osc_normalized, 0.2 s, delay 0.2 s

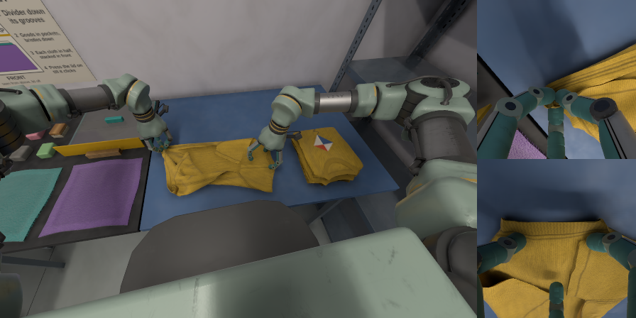R 453 -181 20, 1 19 -98, -85 52 10, 73, tips 0 -45 146, 38 22 146, -38 22 147. L 577 187 26, 0 0 -100, -3 -100 0, 2, tips 0 7 147, 9 -5 148, -9 -6 146. Base. Head -12 54. Camera 97 -14 550, 57 -12 -82, -20 -98 0

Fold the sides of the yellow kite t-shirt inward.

[0.001, 0.007, 0.024, 0.000, 0.000, 0.000, -0.08, 0.000, 0.006, 0.004, -0.011, -0.003, -0.001, 0.000, 0.000, 0.000, 0.000, 0.000, 0.000, 0.000, 0.000, 0.000, 0.51, 0.000, 0.000, 0.000, 0.000, 0.000, 0.000, 0.000, 0.000, 0.000, 0.000, 0.000, 0.000, 0.000, 0.000]
